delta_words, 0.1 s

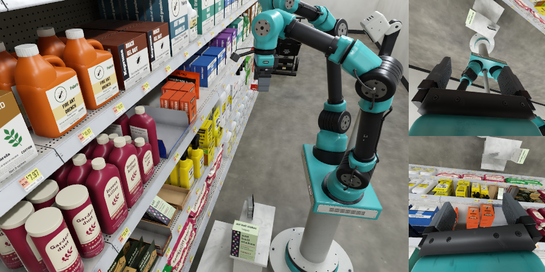R 284 350 1314, 0 100 0, -3 0 -100, 94. L 195 377 927, 0 100 0, 4 0 100, 94. Camera 1212, -1 54 84, 100 1 0

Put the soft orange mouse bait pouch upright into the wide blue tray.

R close 9
